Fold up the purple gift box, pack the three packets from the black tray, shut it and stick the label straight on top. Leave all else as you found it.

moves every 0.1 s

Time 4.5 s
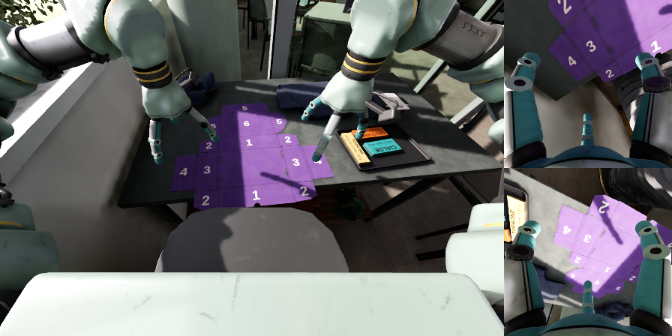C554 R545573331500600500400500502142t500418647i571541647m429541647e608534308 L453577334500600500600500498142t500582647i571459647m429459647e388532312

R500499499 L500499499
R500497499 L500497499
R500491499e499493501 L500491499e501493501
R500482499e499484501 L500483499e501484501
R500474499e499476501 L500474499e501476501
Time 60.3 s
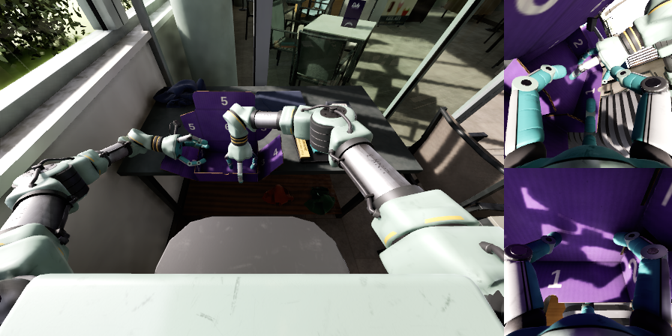C554 R488643354500598483586491449086t500448647i544525647m456525647e545566329 L451623365598521498521402497070t500545646i539478646m464485647e384583303

Ri515493501 Li496488499m490483499
R503507501t500499500 Li496488499m490482499
R503488501i515494500 Lm490482499
R503467501m500500499 Lm492482499
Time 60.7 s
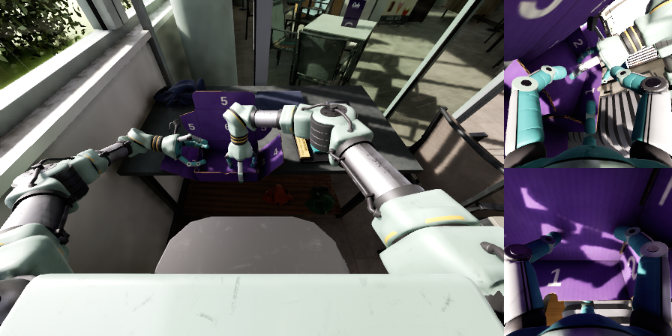C554 R488641354501598482586490450091t500447647i554520647m456525647e545565329 L451623365598521498521402498073t500545646i538479646m459482646e384583302

R505449500499501503500t500501500i505500499m499501499 Li497487500m493482499
R511441498500505504500t500504500i495507500 Lm494481499
R525444498502512506500i487505500
R538449498504519509500t500501500i493505500 Li500486499m495480499
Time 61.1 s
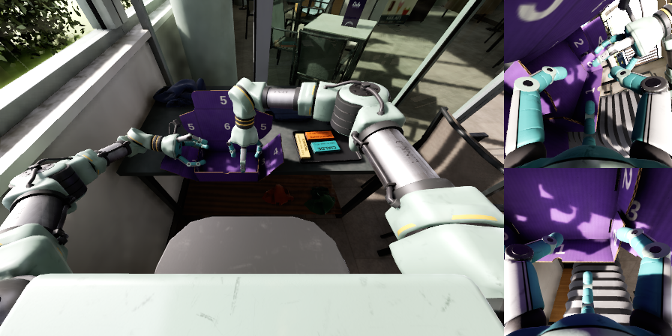C554 R493622353494599484582495442088t500451647i549525647m455526646e555554330 L451623365598521498521402498073t500545646i537478647m459481647e384583302

R549454498506525512500t500508499i489499500m512494499 Lm495480499
R555459498506527514500t500501500i496500500m503499500 Lm496479498
R560468500505525517500i499500499m501499500 Li500487499m496480498
R562478503503521519500i499499500m497502501 Li500488499m496480498
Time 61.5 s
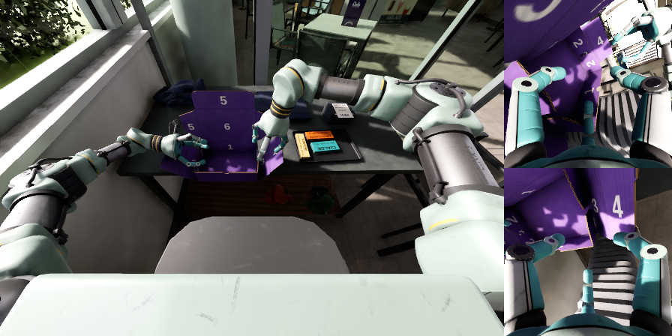C554 R512608353473596497559514420081t500452646i544525647m459523646e585550323 L451623365598522498522402499074t500545646i538476647m461478647e383583302

R565491507500515522500m498501500
R567501510498510525500t500499500
R567511512497506527500i499500500 Li500490499
R562519511498505528500
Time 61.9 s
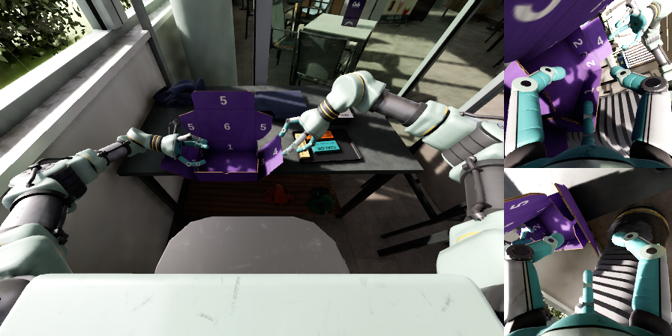C554 R534608356445583501541528413081t500452646i542524647m458524646e612560306 L451623365598522498522402499074t500545646i538476646m461478647e383582302

R549533509499503529500 Li500490500
R534545507499502528500
R514552504500501523500 Li500491500
R496549503500500516500
